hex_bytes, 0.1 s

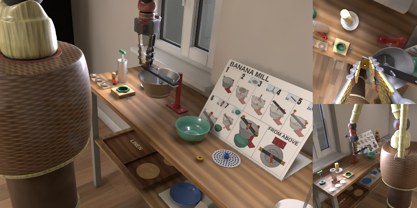R -26 440 1203, 0 100 0, 86 0 -52, 26. Base. Camera 665, 2 48 88, 100 -5 0

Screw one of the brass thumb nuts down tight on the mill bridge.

7F27F97F7800800800B99800800800
